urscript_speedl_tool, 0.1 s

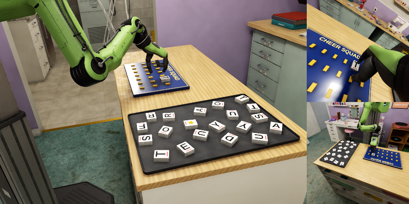R -8 394 1011, -7 99 10, 99 5 15, 27, tips 15 18 124, 15 75 125, 6 44 74, -10 40 66. Base. Camera 1344, -3 48 88, 100 7 0

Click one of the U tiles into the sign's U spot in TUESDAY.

speedl(in_tool([0.000, 0.000, 0.000, 0.00, 0.00, 0.00]), a=5)
rq_move(184)
set_thumb([0.000, 0.000, 0.000])
set_index([0.000, 0.000, 0.000])
set_middle([0.000, 0.000, 0.000])
set_ring([0.000, 0.000, 0.000])
set_base([0.000, 0.000, -0.21])
